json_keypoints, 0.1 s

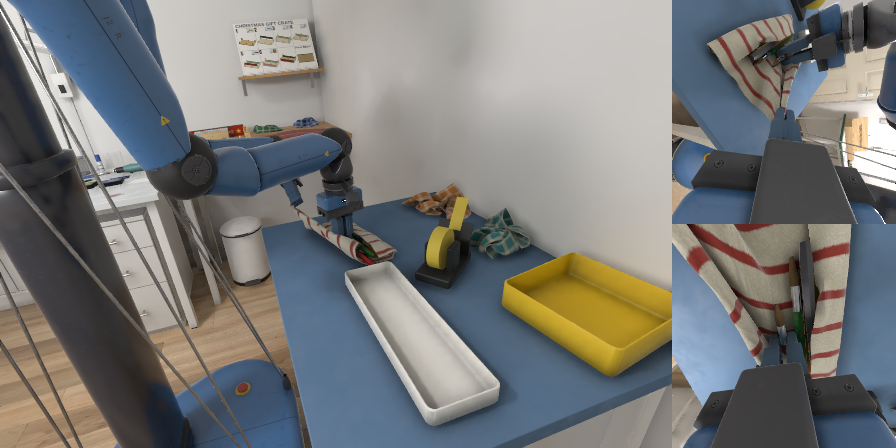R 432 10 22, 0 0 -100, 96 27 0, 12. L 349 170 83, 11 -88 -47, -45 -47 76, 2. Base. Camera 275 -688 397, 18 89 -42, 97 -24 -10
{"right": {"points": [431.6, 10.5, 141.7, 416.3, 6.0, 21.7, 447.3, 14.7, 21.7]}, "left": {"points": [334.9, 275.4, 138.7, 343.8, 165.1, 90.9, 353.6, 175.3, 74.3]}, "base": [0.0, 0.0, 0.000]}

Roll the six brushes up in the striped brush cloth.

{"right": {"points": [431.8, 10.4, 141.3, 422.6, 7.0, 21.3, 442.0, 12.4, 21.4]}, "left": {"points": [335.0, 276.5, 139.3, 343.9, 166.6, 90.7, 353.1, 176.1, 75.3]}}
